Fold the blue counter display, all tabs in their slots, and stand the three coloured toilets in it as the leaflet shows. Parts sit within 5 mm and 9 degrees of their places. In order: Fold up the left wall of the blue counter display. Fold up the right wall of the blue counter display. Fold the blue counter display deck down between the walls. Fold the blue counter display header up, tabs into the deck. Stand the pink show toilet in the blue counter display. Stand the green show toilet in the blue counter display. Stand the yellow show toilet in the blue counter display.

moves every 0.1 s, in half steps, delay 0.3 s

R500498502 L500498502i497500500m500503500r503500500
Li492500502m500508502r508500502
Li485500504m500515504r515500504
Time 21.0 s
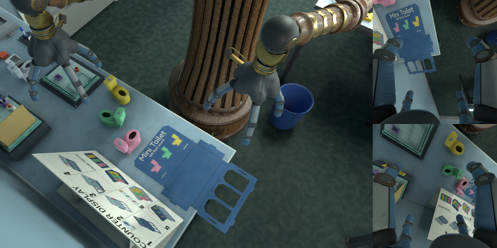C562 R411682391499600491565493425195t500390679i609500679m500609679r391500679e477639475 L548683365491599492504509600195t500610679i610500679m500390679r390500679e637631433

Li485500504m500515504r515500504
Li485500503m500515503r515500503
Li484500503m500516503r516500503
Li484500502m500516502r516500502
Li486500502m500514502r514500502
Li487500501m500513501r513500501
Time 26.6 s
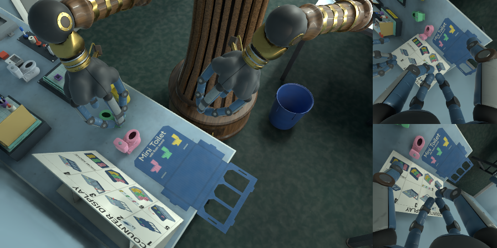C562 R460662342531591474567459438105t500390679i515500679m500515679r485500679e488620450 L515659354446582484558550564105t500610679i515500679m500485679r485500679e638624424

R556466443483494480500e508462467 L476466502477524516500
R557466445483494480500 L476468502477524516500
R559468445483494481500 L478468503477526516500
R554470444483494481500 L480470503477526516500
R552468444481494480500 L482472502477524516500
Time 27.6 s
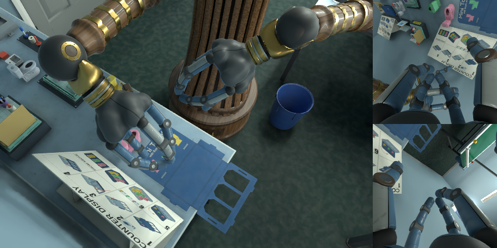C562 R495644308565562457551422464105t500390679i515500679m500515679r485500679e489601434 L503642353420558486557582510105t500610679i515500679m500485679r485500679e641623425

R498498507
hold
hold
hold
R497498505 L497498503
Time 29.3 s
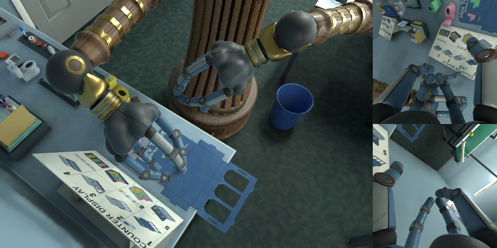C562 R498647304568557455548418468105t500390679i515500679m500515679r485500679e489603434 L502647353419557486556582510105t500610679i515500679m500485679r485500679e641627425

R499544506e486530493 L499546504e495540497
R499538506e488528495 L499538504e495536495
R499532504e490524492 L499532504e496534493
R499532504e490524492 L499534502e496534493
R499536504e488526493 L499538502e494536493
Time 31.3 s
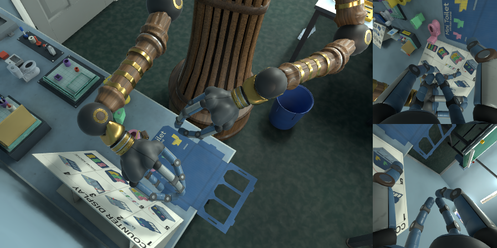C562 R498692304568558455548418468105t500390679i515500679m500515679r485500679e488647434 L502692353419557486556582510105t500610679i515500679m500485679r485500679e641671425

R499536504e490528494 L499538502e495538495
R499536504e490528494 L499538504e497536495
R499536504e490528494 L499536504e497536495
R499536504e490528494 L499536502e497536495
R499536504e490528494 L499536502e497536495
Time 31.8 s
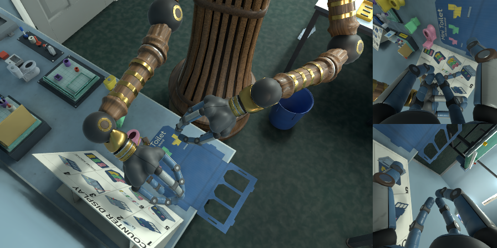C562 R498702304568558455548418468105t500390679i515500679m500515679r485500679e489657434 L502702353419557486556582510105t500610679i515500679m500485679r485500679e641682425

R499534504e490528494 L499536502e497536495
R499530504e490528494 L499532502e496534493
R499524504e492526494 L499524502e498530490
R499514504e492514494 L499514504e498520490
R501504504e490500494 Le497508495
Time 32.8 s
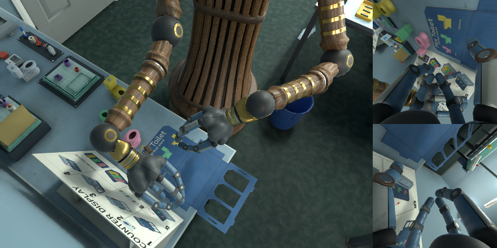C562 R498715304568557455548418468105t500390679i515500679m500515679r485500679e489671434 L502715353419557486556582510105t500610679i515500679m500485679r485500679e641695425

R499514502 L499520502500502500500
R500534502 L500546502
R500532502 L500548500500502500500
R499514504 L499532502
R497500505500500500500 L499524504
L501522504
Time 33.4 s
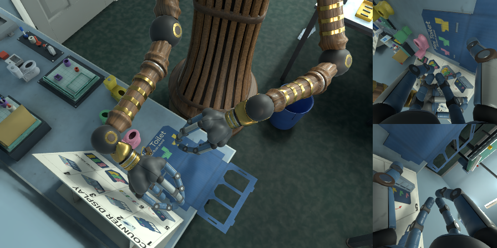C562 R498720304568557455548418468105t500390679i515500679m500515679r485500679e487671434 L502721353419557487557582510105t500610679i515500679m500486679r485500679e640698427

L499518502
hold
R498500500
hold
hold
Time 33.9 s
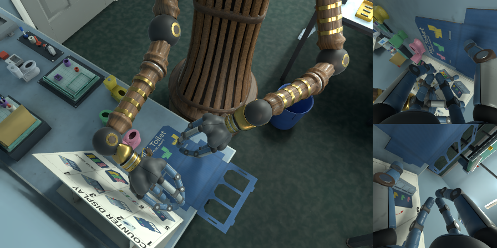C562 R498720304569557455548418469105t500390679i515500679m500515679r485500679e487671433 L503725353420559487558581510097t500603681i515500679m500485679r485500679e640698427

R499504502
R499512502
R499518502
R499518502
R501512506
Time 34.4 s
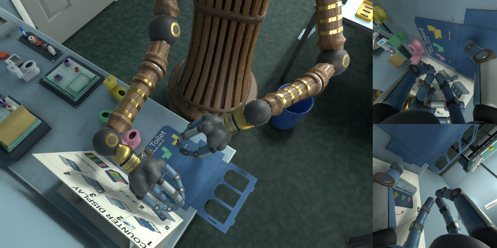C562 R498721304568557455548418468105t500390679i515500679m500515679r485500679e486670433 L503726353421560487559580510097t500602681i515500679m500485679r485500679e640698427

R505502513
R509500518
R511500518
R507500513
hold
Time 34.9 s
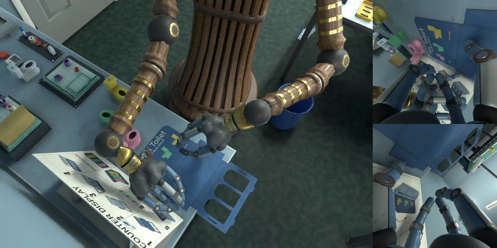C562 R498725305568558455548418468104t500391679i515500679m500515679r485500679e488673435 L503726353421560487559580510097t500602681i515500679m500485679r485500679e640698427

hold
R504496507
R504494507
R504494507
R504492507
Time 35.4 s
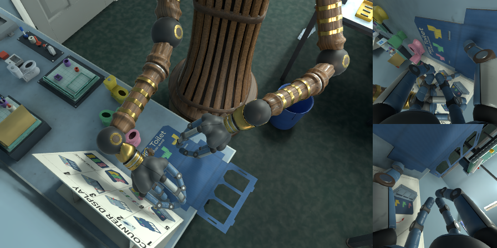C562 R499724306568558455550418471104t500391679i515500679m500515679r485500679e489675436 L503726353421560487559580511097t500602681i515500679m500485679r485500679e640698427

R504490507
R504490507
R504490509
R507488513
R511486518
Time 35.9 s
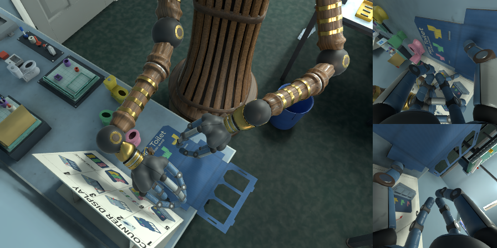C562 R499722307568557455550418471105t500390679i515500679m500515679r485500679e490676436 L503726353421560487559580511097t500602681i515500679m500485679r485500679e640698427

R513490521
R513494521
R511496518
R511504518
R511510518
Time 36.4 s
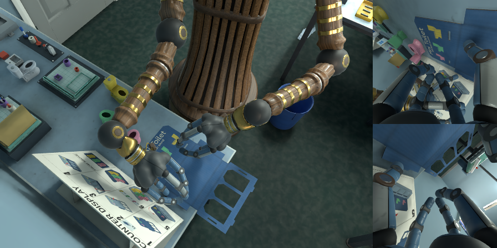C562 R502720310568558455549418469105t500391679i515500679m500515679r485500679e494680439 L503726353421560487559580510097t500602681i515500679m500485679r485500679e640698427

R508510515
R505516513
R504518509
R501514504
hold
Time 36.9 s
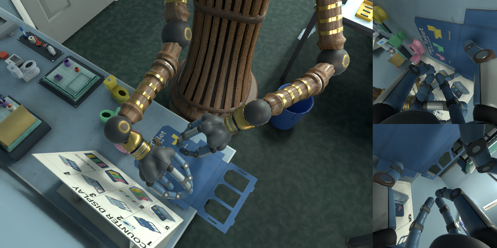C562 R505721314568558455548418468105t500391679i515500679m500515679r485500679e497684443 L503726353421559487559580510097t500602681i515500679m500485679r485500679e640698427

hold
hold
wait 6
R499488502
R499472502e506490492
R499462502e508486490
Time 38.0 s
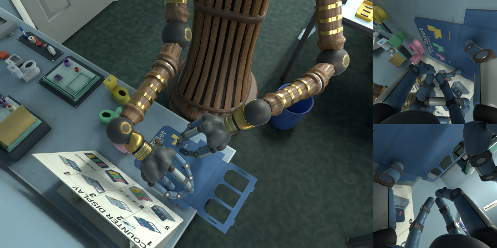C562 R505724315568557455548418468104t500391679i515500679m500515679r485500679e497685443 L503726353421560487559580510097t500602681i515500679m500485679r485500679e640698427

R500460500
R498472500
hold
R499498502
hold
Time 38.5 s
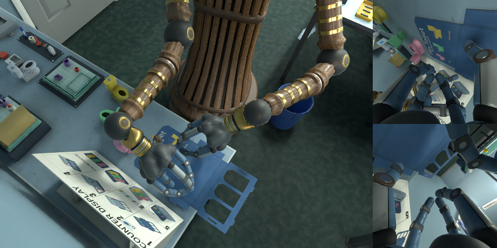C562 R505716314568558455548418468105t500391679i515500679m500515679r485500679e499683442 L503726353421560487559580510097t500602681i515500679m500485679r485500679e640698427

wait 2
R508510515
R514522525
R511526520
R501524506
R493516496
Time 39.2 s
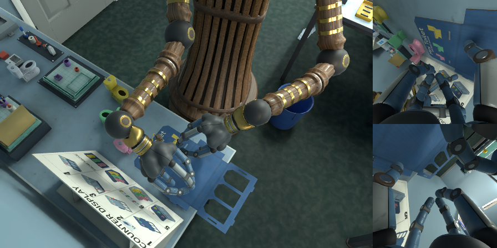C562 R507718317568558455548418468105t500391679i515500679m500515679r485500679e500686444 L503726353421560487559580510097t500602681i515500679m500485679r485500679e640698427

R490504492
R490498492
R492498492
R492500492
R492498492500502500500
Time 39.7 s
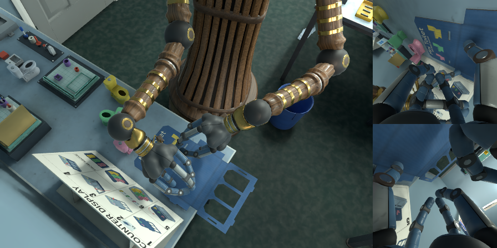C562 R506722316569557455548418469105t500391679i515500679m500515679r485500679e499686444 L503726353421560487559580510097t500602681i515500679m500485679r485500679e640698427

R493498496
hold
R501494506
R504490509
R503486505
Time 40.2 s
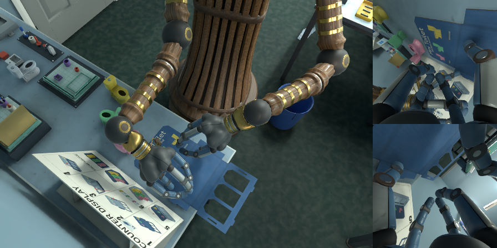C562 R504722314568557455548418468105t500391679i515500679m500515679r485500679e497684442 L503726353421560487559580510097t500602681i515500679m500485679r485500679e640698427

R499482502
R496480501
R498480500
R498488500
hold
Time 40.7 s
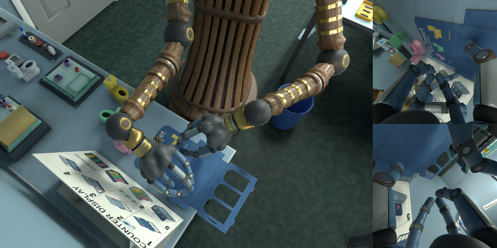C562 R505717315568558455548418468105t500391679i515500679m500515679r485500679e498684443 L503726353421560487559580510097t500602681i515500679m500485679r485500679e640698427

hold
hold
R508502515
R516508525
R513520519
R504528507
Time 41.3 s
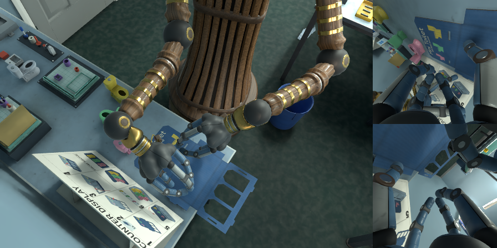C562 R506717316568558455548418468105t500391679i515500679m500515679r485500679e499685443 L503726353421560487559580510097t500602681i515500679m500485679r485500679e640698427

R496520499
R493506496
R490498494
R492498494
R492498492
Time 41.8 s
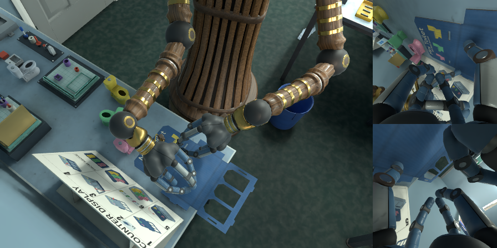C562 R507722317568557455548418468105t500391679i515500679m500515679r485500679e500687445 L503726353421560487559580510097t500602681i515500679m500485679r485500679e640698427

R492498492
R492500492
R492500494
R495498497
hold
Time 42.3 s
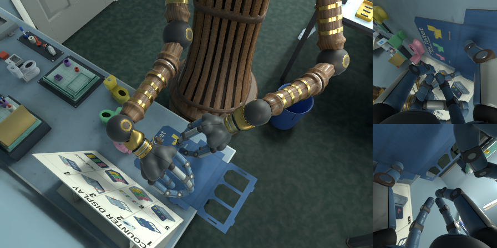C562 R505722314568557455548418468105t500391679i515500679m500515679r485500679e497684443 L503726353421560487559580510097t500602681i515500679m500485679r485500679e640698427

R501494506
R505490511
R502486508e509496496
R499482502
R498478499
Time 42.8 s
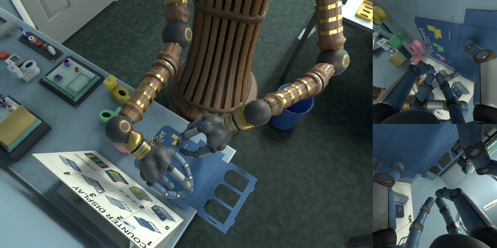C562 R505720315568558455548418468105t500391679i515500679m500515679r485500679e498685443 L503726353421560487559580510097t500602681i515500679m500485679r485500679e640698427

R498482500
R499488502
R499496502
hold
hold
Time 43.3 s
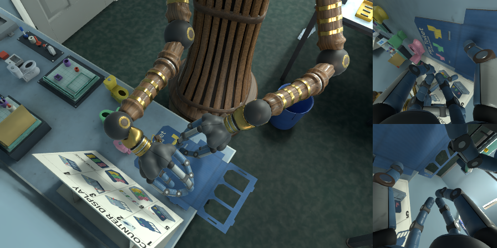C562 R505716315568558455548418468105t500391679i515500679m500515679r485500679e499684442 L503726353421560487559580510097t500602681i515500679m500485679r485500679e640698427

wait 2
R508504515
R516512525
R513522519
R502526508
R496518499
R492506494
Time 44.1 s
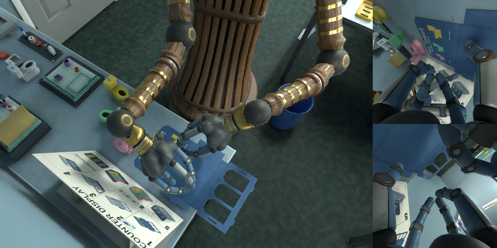C562 R507718318568558455548418468105t500391679i515500679m500515679r485500679e501687445 L503726353421560487559580510097t500602681i515500679m500485679r485500679e640698427

R492498492
R492498494
R492498494
R492500492
R492500492
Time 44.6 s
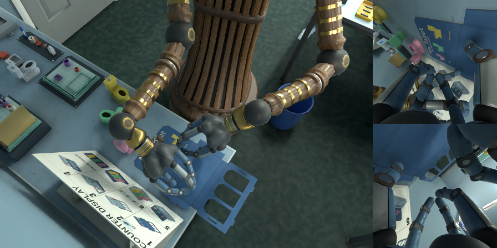C562 R506722316568557455548418468105t500391679i515500679m500515679r485500679e499686444 L503726353421560487559580510097t500602681i515500679m500485679r485500679e640698427

R490498494
R493498498
R498496500
R504494507
R507490511
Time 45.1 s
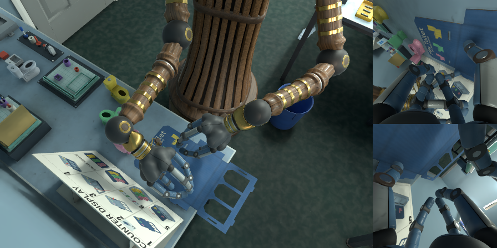C562 R504722314568557455548418468105t500391679i515500679m500515679r485500679e497684442 L503726353421560487559580510097t500602681i515500679m500485679r485500679e640698427

R502486508
R499482502
R498480500
R498482500
R498488500
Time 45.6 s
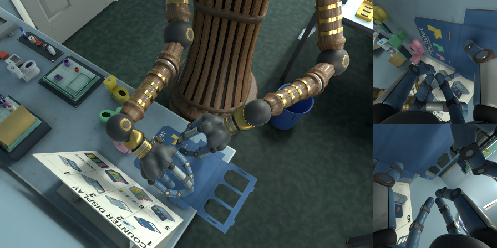C562 R505719315568558455548418468105t500391679i515500679m500515679r485500679e499685443 L503726353421559487559580510097t500602681i515500679m500485679r485500679e640698427

hold
hold
hold
R506504515
R514512525
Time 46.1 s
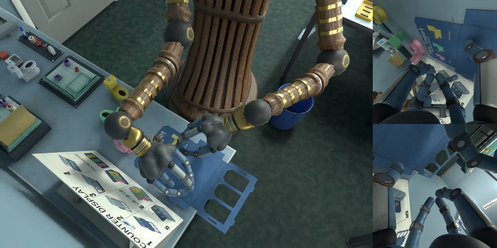C562 R505716314568558455548418468105t500391679i515500679m500515679r485500679e499684442 L503726353421560487559580510097t500602681i515500679m500485679r485500679e640698427

R511522520
R504526507
R496518499
R492506494
R490500492
R492498492
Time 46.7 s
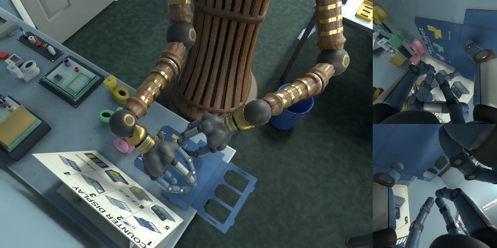C562 R507721318568557455548418468105t500391679i515500679m500515679r485500679e500688445 L503726353421559487559580510097t500602681i515500679m500485679r485500679e640698427

R492498492
R492498492
R490498494
R492498494
hold
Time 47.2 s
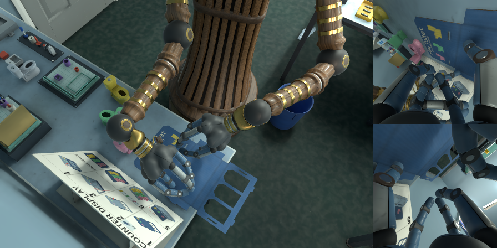C562 R505722315568557455548418468105t500391679i515500679m500515679r485500679e498685443 L503726353421560487559580510097t500602681i515500679m500485679r485500679e640698427

hold
R502496508
R505490511e510498500
R504484509
R500480502
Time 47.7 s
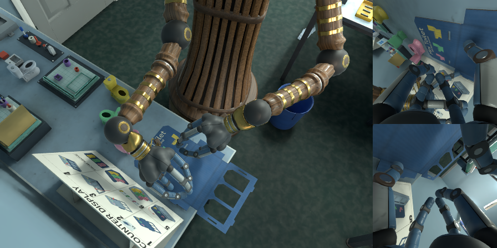C562 R504722314568557455548418468105t500391679i515500679m500515679r485500679e497684442 L503726353421560487559580510097t500602681i515500679m500485679r485500679e640698427

R496482499
R496482499
R499488502
hold
hold
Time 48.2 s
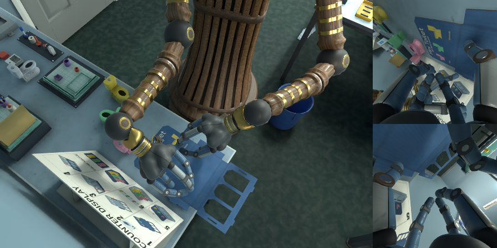C562 R505717314568557455548418468105t500391679i515500679m500515679r485500679e499683442 L503726353421559487559580510097t500602681i515500679m500485679r485500679e640698427

hold
hold
R479500472
R461504448
R460516452
R472530470500500500500
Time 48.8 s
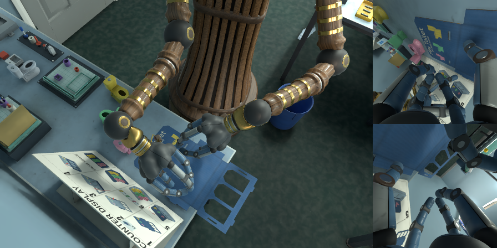C562 R504717312568557455548418468105t500391679i515500679m500515679r485500679e497681440 L503726353421559487558580510097t500602681i515500679m500485679r485500679e640698427

R486534487
R496530499
R501520506
R502506508
R505502511
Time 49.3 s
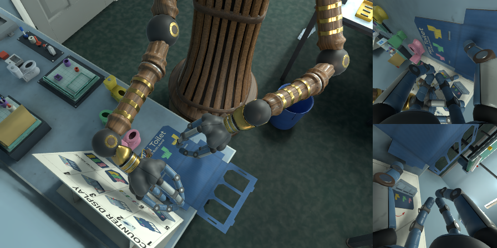C562 R498723304569557456547418468105t500391679i515500679m500515679r485500679e485670433 L503726353421560487559580510097t500602681i515500679m500485679r485500679e640698427

R507502511
R504500509
R501498506
R501496506
R501494506
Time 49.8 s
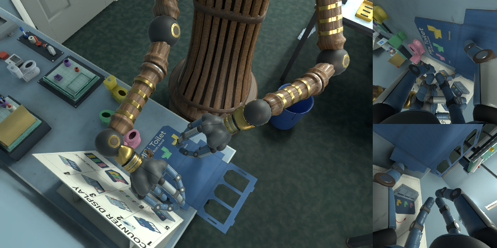C562 R499725305568558455548418468103t500392680i515500679m500515679r485500679e487673435 L503726353421559487559580510097t500602681i515500679m500485679r485500679e640698427

R502494508
R502494508
R504494507
R504494509
R504494509
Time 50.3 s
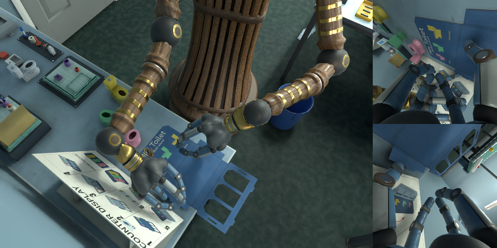C562 R499724306568557455548418469104t500391679i515500679m500515679r485500679e488674435 L503726353421560487559580510097t500602681i515500679m500485679r485500679e640698427

R504496509
R507496511
R507496511
R504500509
hold
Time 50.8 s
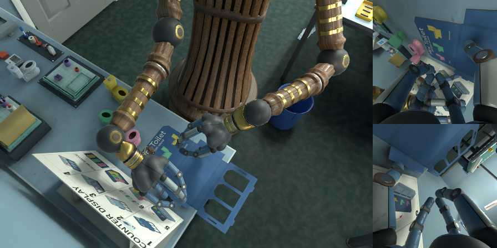C562 R500722307568557455549418469104t500392679i515500679m500515679r485500679e490676436 L503726353421560487559580510097t500602681i515500679m500485679r485500679e640698427

hold
R504502509
R507502513
R510502514
R510502514
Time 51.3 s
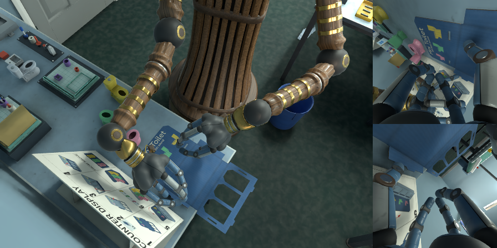C562 R500721308568558455549418470103t500392680i515500679m500515679r485500679e491677437 L503726353421560487559580510097t500602681i515500679m500485679r485500679e640698427

R510502514
R510502514
R510502516
R510502516
R510508516
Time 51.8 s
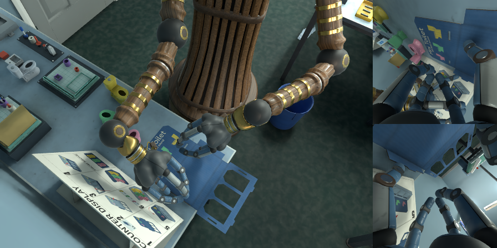C562 R502720311568558455549419469102t500393680i515500679m500515679r485500679e494680439 L503726353421559487559580510097t500602681i515500679m500485679r485500679e640698427

R508514515
R505518513
R504518509
R501512504
hold
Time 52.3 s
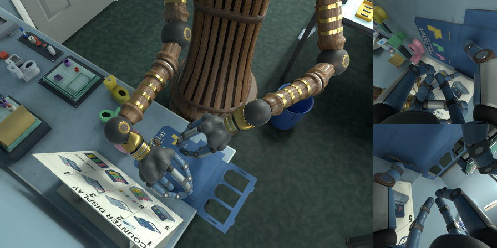C562 R505722314568558455548418468103t500392679i515500679m500515679r485500679e497684442 L503726353421559487559580510097t500602681i515500679m500485679r485500679e640698427

R500506502
hold
hold
hold
hold
hold
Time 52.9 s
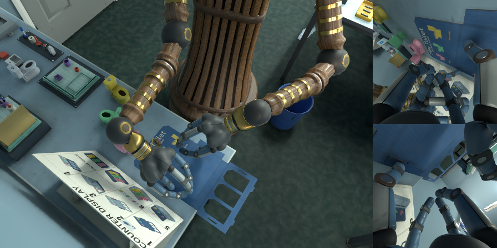C562 R505724314568558455549419468101t500394680i515500679m500515679r485500679e497684443 L503726353421559487559580510097t500602681i515500679m500485679r485500679e640698427

hold
R502502501
R500488502e505492495
R500472502
R500462500
R498462500
R499476502
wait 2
